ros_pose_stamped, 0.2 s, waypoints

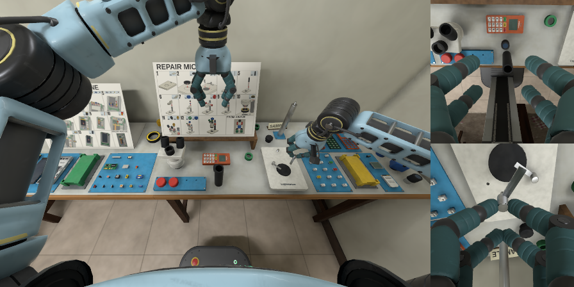R 461 -311 928, 24 -4 -97, 20 98 1, 6, tips 19 -10 131, 19 12 131, -19 6 130, -19 -5 130. L 494 3 1136, 0 0 -100, 0 -100 0, 45, tips 19 31 131, 19 -30 131, -19 -30 131, -19 30 131. Base. Head 0 50. Camera 131 -2 1369, 64 0 -77, 0 -100 0
right_pose: {position: {x: 0.4611, y: -0.3106, z: 0.9283}, orientation: {x: 0.100, y: 0.987, z: -0.008, w: 0.122}}
right_gripper: {position: 0.0065}
right_thumb: {thumb_x: 0.0187, thumb_y: -0.0104, thumb_z: 0.1306}
right_index: {index_x: 0.0186, index_y: 0.0123, index_z: 0.1305}
right_middle: {middle_x: -0.0186, middle_y: 0.0060, middle_z: 0.1301}
right_ring: {ring_x: -0.0186, ring_y: -0.0051, ring_z: 0.1302}
left_pose: {position: {x: 0.4938, y: 0.0028, z: 1.1361}, orientation: {x: -1.000, y: 0.000, z: 0.001, w: 0.001}}
left_gripper: {position: 0.0448}
left_thumb: {thumb_x: 0.0186, thumb_y: 0.0306, thumb_z: 0.1310}
left_index: {index_x: 0.0186, index_y: -0.0304, index_z: 0.1306}
left_middle: {middle_x: -0.0186, middle_y: -0.0304, middle_z: 0.1306}
left_ring: {ring_x: -0.0186, ring_y: 0.0304, ring_z: 0.1311}
base: {forward: 0.0000, left: 0.0000, turn_left: 0.000}
head: {pan: -0.001, tilt: 0.872}

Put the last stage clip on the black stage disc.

right_pose: {position: {x: 0.4814, y: -0.3420, z: 0.8811}, orientation: {x: 0.129, y: 0.983, z: -0.018, w: 0.130}}
right_gripper: {position: 0.0000}
right_thumb: {thumb_x: 0.0188, thumb_y: -0.0008, thumb_z: 0.1264}
right_index: {index_x: 0.0186, index_y: -0.0030, index_z: 0.1238}
right_middle: {middle_x: -0.0186, middle_y: -0.0077, middle_z: 0.1231}
right_ring: {ring_x: -0.0186, ring_y: 0.0084, ring_z: 0.1232}
left_pose: {position: {x: 0.4940, y: 0.0028, z: 1.1360}, orientation: {x: -1.000, y: 0.000, z: 0.001, w: 0.001}}
left_thumb: {thumb_x: 0.0186, thumb_y: 0.0309, thumb_z: 0.1308}
left_index: {index_x: 0.0186, index_y: -0.0308, index_z: 0.1307}
left_middle: {middle_x: -0.0186, middle_y: -0.0308, middle_z: 0.1307}
left_ring: {ring_x: -0.0186, ring_y: 0.0308, ring_z: 0.1307}
head: {pan: -0.003, tilt: 0.871}
